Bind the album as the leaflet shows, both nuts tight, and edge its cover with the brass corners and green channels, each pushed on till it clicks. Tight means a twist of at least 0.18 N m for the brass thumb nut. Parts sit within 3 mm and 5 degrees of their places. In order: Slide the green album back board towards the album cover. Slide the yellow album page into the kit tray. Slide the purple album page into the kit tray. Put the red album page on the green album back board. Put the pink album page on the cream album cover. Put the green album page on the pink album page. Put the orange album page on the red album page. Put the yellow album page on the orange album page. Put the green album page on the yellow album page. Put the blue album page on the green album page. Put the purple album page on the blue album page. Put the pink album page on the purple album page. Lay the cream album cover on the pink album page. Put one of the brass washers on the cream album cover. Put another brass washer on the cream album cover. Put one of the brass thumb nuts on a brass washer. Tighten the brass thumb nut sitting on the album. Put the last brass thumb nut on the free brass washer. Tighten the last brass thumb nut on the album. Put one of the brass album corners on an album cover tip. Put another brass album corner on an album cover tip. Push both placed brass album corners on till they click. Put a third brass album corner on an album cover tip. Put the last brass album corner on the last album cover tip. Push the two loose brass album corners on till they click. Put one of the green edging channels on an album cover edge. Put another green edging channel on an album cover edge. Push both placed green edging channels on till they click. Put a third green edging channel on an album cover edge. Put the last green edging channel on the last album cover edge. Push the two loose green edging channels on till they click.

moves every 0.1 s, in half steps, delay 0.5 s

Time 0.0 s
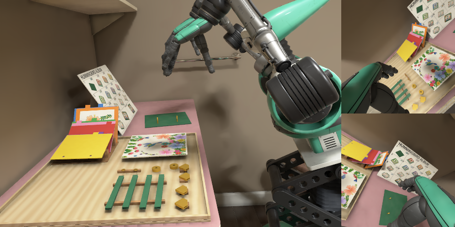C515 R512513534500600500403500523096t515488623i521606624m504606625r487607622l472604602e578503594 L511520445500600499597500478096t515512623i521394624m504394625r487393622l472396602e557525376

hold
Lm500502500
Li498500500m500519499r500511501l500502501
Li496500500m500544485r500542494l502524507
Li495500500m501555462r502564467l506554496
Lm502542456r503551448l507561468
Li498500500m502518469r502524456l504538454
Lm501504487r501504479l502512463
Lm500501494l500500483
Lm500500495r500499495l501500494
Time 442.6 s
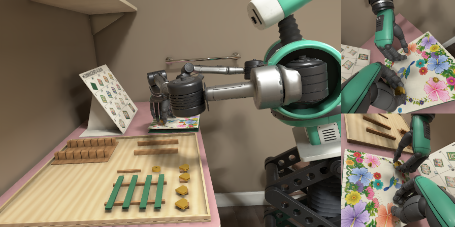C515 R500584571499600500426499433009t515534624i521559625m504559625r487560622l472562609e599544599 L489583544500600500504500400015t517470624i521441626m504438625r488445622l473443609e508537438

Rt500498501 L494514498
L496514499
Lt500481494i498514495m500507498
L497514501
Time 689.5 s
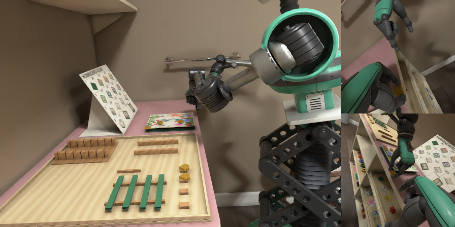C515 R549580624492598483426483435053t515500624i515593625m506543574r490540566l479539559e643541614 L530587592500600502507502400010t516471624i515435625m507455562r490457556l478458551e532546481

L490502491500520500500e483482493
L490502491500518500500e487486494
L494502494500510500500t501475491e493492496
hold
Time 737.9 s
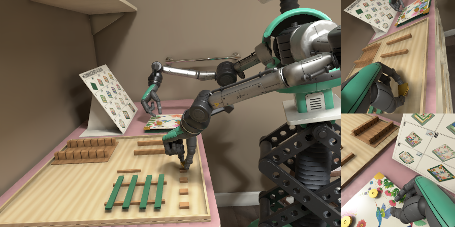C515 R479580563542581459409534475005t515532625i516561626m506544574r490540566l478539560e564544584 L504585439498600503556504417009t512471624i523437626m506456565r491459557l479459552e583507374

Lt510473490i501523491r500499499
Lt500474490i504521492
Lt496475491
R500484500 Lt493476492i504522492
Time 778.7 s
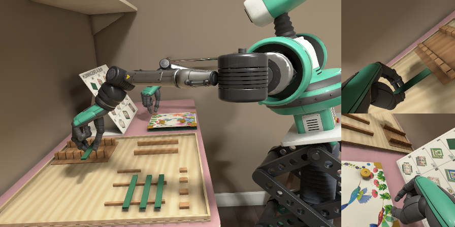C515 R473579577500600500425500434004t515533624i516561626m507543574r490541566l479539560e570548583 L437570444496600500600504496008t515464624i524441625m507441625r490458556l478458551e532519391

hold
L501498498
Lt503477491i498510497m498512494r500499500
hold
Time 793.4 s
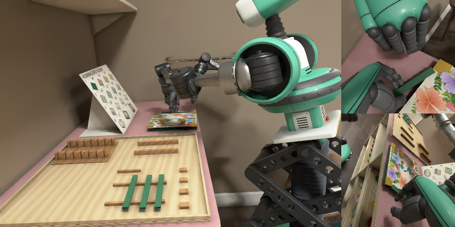C515 R524577602481598511454501411004t515533624i516561626m507543574r490541566l479539560e614568610 L500588597488595471464469412021t515472624i524436626m506435626r490460565l479460559e516534512

L509500484500482500500e472496470
L510498488500486500500e479494479
L509498490501488498500e485498483
L507498492501488498500
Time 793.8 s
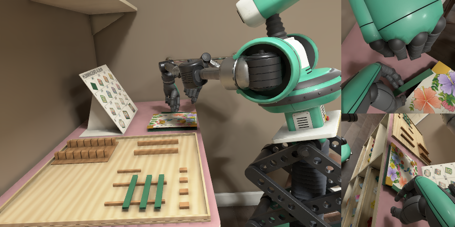C515 R525577602481598511454501411004t515533624i516561626m507543574r490541566l479539560e614568610 L500587595487591460472458414021t515472624i524436626m506435626r490460566l479460559e518532514

L507498490500490500500
L507500490500490500500
hold
L503500499
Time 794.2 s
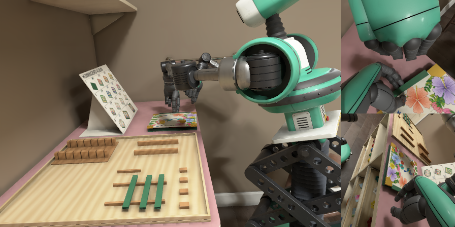C515 R524577602481598511454501411004t515533624i516561626m507543574r490541566l479539560e614568610 L502587591492590458485457411021t515472624i524436626m506435626r490460566l479460559e511532506

hold
hold
L489496503
L479490508
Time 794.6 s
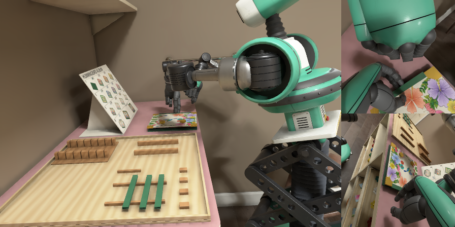C515 R524577602481598511454501411004t515533624i516561626m507543574r490541566l479539560e614568610 L503587589496591458492458410021t515472624i524436626m506435626r490460566l479460559e509532504

L481472509
L489452507
L497432503e506462508
L499428502e505450506
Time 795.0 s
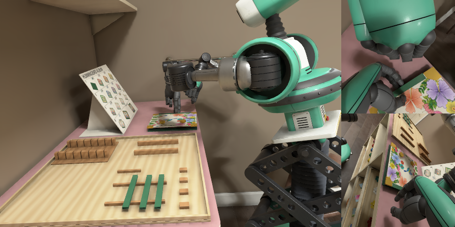C515 R524577602481598511454501411004t515533624i516561626m507543574r490541566l479539560e614568610 L503587589496591458492458410021t515472624i524436626m506435626r490460566l479460559e509532504

L500452500
hold
L500498500
hold
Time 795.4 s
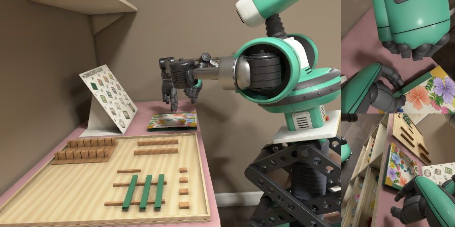C515 R524577602481598511454501411004t515533624i516561626m507543574r490541566l479539560e614568610 L500581591496591458492458410021t515472624i524436626m506435626r490460566l479460559e511529506

hold
B497506507
B490517519
B483528531
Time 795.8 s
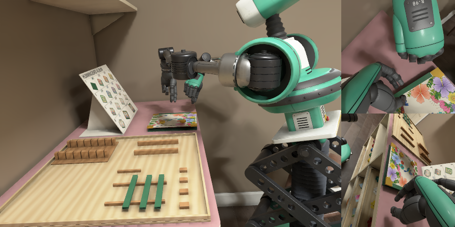C515 R524577602481598511454501411004t515533624i516561626m507543574r490541566l479539560e614568610 L500571591496591458492458410021t515472624i524436626m506435626r490460566l479460559e511523507

B478537541
B475542548
B474544550
B475541548
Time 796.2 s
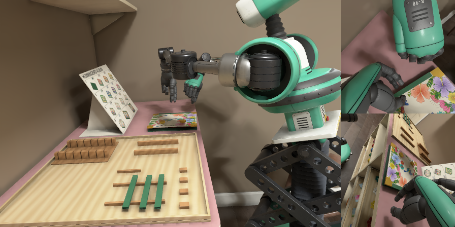C515 R524577601481598510455500411004t515533624i516561626m507543574r490541566l479539560e613568609 L499572590496590458493457410021t515472624i524436626m506435626r490460566l479460559e511523505

B478536541
B483528532
B490518520
hold
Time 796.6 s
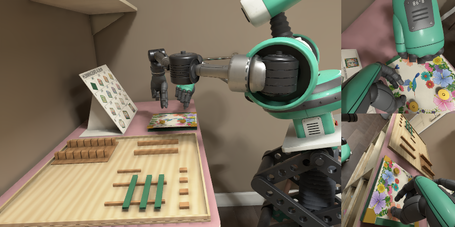C515 R510577568480598508467501406004t515533624i516561626m507543574r490541566l479539560e595568585 L487571553502591458505458410021t515472624i524436626m506435626r490460566l479460559e510523467

hold
hold
hold
hold
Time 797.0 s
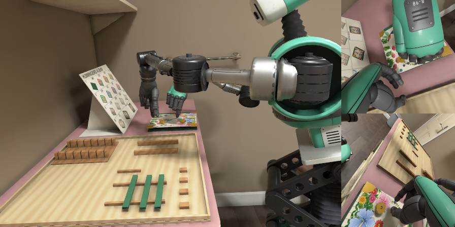C515 R502576541479598506477501403004t515533624i516561626m507543574r490541566l479539560e587568571 L481571524506591459514458410021t515472624i524436626m506435626r490460566l479460559e513523446

hold
hold
hold
hold
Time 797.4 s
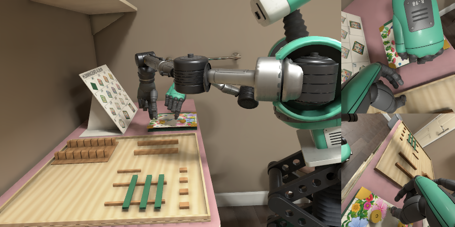C515 R501577539479598505478501402004t515533624i516561626m507543574r490541566l479539560e586568569 L480572522507591458516458411021t515472624i524436626m506435626r490460566l479460559e513523443

hold
L506498468503514497500i500499500m500499500
L513498437506530494500
L514496421509536492500
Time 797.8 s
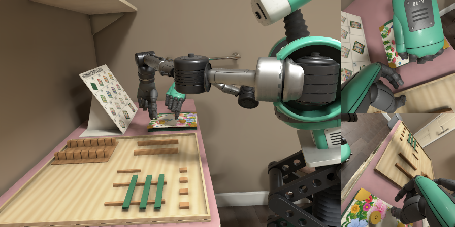C515 R501577538479598505478501402004t515533624i516561626m507543574r490541566l479539560e586568569 L480571521507591458516458411021t515472624i524436626m506435626r490460566l479460559e513523443

L514494421509538492500
L514494423509538492500
L515494425509536492500e489512421
L515494425507536492500e494508427
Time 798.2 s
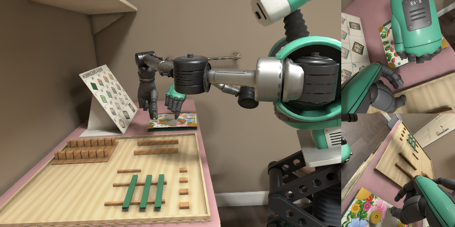C515 R502577538479598505478501402004t515533624i516561626m507543574r490541566l479539560e586568569 L481571517505591459509459409022t515472624i524435626m506435626r490460566l479460559e509524434

L514494423507536492500e498510432
L514494423507536492500
L514492423507538492500
L514496423507538492500
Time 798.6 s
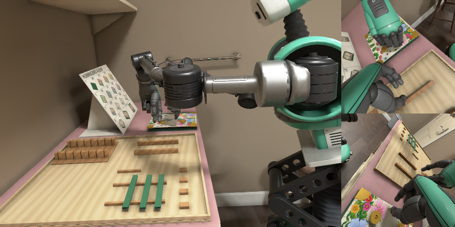C515 R501577538479598505478501402004t515533624i516561626m507543574r490541566l479539560e586568569 L483571503500593464485464408022t515472624i524435626m506434626r490460566l479460559e506527420

L513496425507536490500
L513498425507536490500
L513500425507538492500
L514502423507538492500e517504447
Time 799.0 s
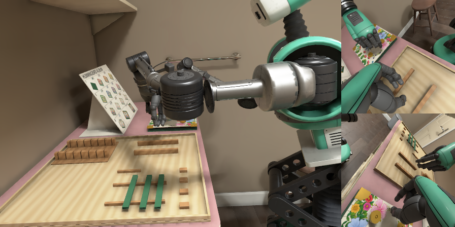C515 R501577538479598505478501402004t515533624i516561626m507543574r490541566l479539560e586568569 L486569485496596471456472415022t515472624i524435626m506434626r490460566l479460559e506530402

L514504423507536492500
L513506425507536492500
L513510425507538492500
L513514425509538492500
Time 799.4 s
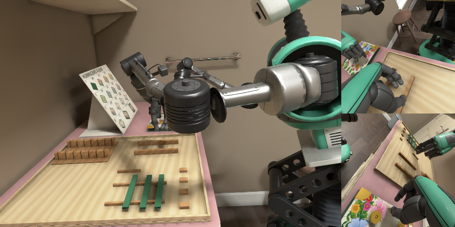C515 R502577538479598505478501402004t515533624i516561626m507543574r490541566l479539560e586568569 L488569472495597477436479426022t515472624i524435626m506434626r490460566l479460559e507533392

L511516424507538492500
L511518424507536492500
L511522424507536492500
L513528425507538492500e527500460
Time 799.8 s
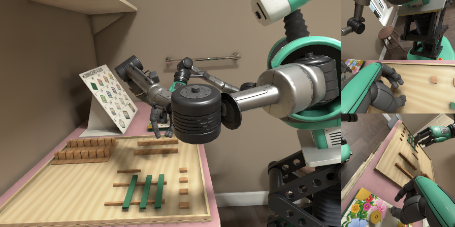C515 R502577538479598505478501402004t515533624i516561626m507543574r490541566l479539560e586568569 L491570454495599485416488448022t515472624i524435626m506434626r490460566l479460559e512535379

L513530425507538492500
L513530425507536492500
L511530430507534492500e525490468
L505520458504522495500e515486480
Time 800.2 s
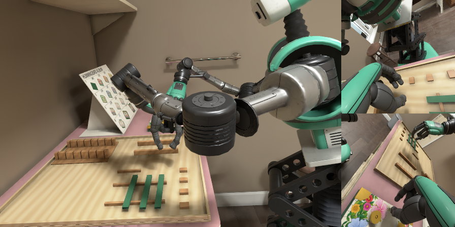C515 R502577538479598505478501402004t515533624i516561626m507543574r490541566l479539560e586568569 L493574438497600493404495472022t515472624i524435626m506434626r490460566l479460559e517537370

L502506486
hold
hold
L478506485500498500500
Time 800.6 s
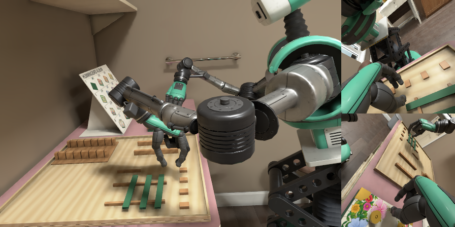C515 R502577538479598505478501402004t515533624i516561626m507543574r490541566l479539560e586568569 L496579424501600499400501496022t515472624i524435626m506434626r490460566l479460559e522537364

L460516468
L458522468500498500500e494498505
L467526477
L483524488
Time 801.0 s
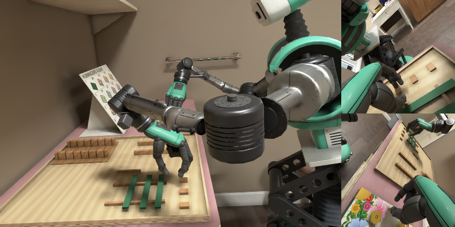C515 R502577538479598505478501402004t515533624i516561626m507543574r490541566l479539560e586568569 L496582419504600500400504505022t515472624i524435626m506434626r490460566l479460559e524535361

L495520496
L500516500
L500510500
L502506501t500501501
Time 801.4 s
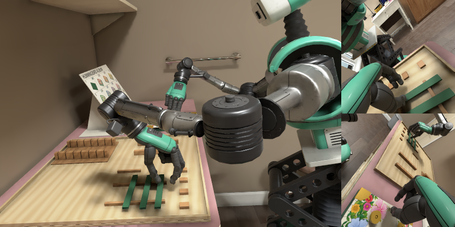C515 R501577538479598506478501402004t515533624i516561626m507543574r490541566l479539560e586568569 L489586413504600500400504504022t515472624i524435626m506434626r490460566l479460559e523535362

hold
hold
hold
L500502500
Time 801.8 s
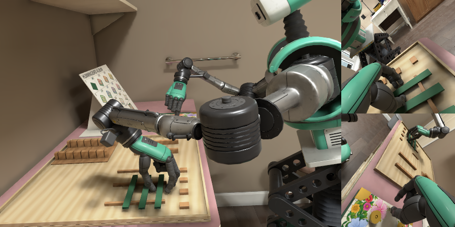C515 R502577538479598506478501402004t515533624i516561626m507543574r490541566l479539560e586568569 L488589412504600500400504504022t515471624i524435626m506434626r490460566l479460559e523536363

L500498500501498498500t499502500
hold
hold
hold
Lt500497500i500503500m500504500
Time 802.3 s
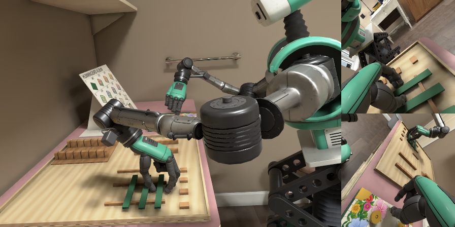C515 R502577538479598505478501402004t515533624i516561626m507543574r490541566l479539560e586568569 L488589413503600500400503504022t515471625i524435626m506434626r490460566l479460559e523536362

Lt500494500i500506500m500506500
Lm500506500
Lt500495500i500506500m500506499
Lt500495500i500506500m500506499
Lt500500499i500504500m500501500
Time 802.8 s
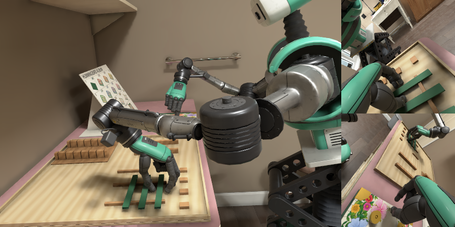C515 R502577538479598506478501402004t515533624i516561626m507543574r490541566l479539560e586568569 L488589413504600500400504503023t515473624i524435626m506434626r490460566l479460559e523536362

Lt501491497i499504498m500504498r500500499
Lt502482493i498507496m500507496r500500497l500500498
Lt503475491i497510496m499510495l501500497
Li498510496m499510495r500500497
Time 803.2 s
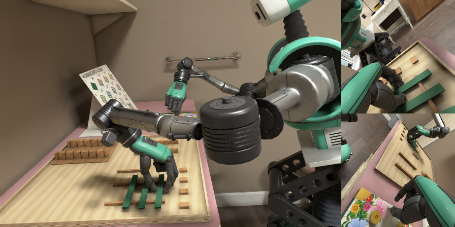C515 R502577538479598506478501402004t515533624i516561626m507543574r490541566l479539560e586568569 L488589413504600500400504503013t515468625i524440626m506440626r490460566l479460559e523536362

Lt502478492r500500497l501499498
Ll500500498
Lr500500497l500500498
L500496500
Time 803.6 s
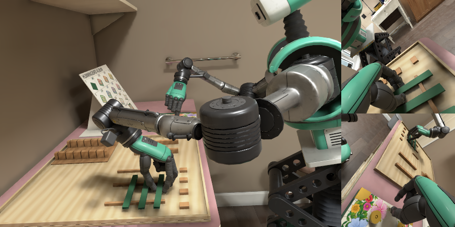C515 R502577538479598506478501402004t515533624i516561626m507543574r490541566l479539560e586568569 L488589413504600500400504503009t515467624i524443625m507442625r490460564l478460558e523536362

R496498505 L500478500r500500497l500499498
R490496512498502499500 L501460504500498500500e498476499
R489496515496502499500 L504458528500488500500e492474506
R489496515496502499500 L503464556500476500500r499499498l500499498
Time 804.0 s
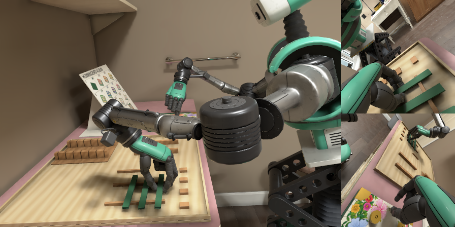C515 R502577538479598506478501402004t515533624i516561626m507543574r490541566l479539560e586568569 L488589413504600500400504503009t515466624i524443625m506442625r490460561l479460555e523536362

R489498515 L504478573500468500500
R487496515498502499500 L503488578500462500500
R489496513498502499500 L505496579501462498500r500498499
R489494513498504499500 L505496579503462499500
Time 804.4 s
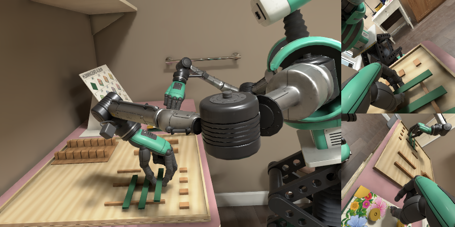C515 R500576540479598505477500403004t515533624i516561626m507543574r490541566l479539560e585568569 L488583414503600500400503502009t515466624i524443625m506442625r491460558l479459553e523534362

R489496513498504499500 L504496581502462501500
R489496513496502499500 L504496581502462501500e488498519
R489496515 L504496581502462501500e488496519
R489496515498502499500 L504496581502462501500e487498521
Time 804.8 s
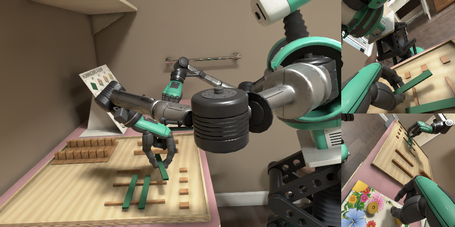C515 R497576543480598503476498403004t515533624i516561626m507543574r490541566l479539560e583566569 L489579431504600500403503474009t515466624i524443625m506442625r490459556l478458551e518533368

R489500513 L504498581502462501500
R489498513498502499500 L504498581502462501500
R489498515496502499500 L504498581502462501500
R489498515496504499500 L504498581502462501500
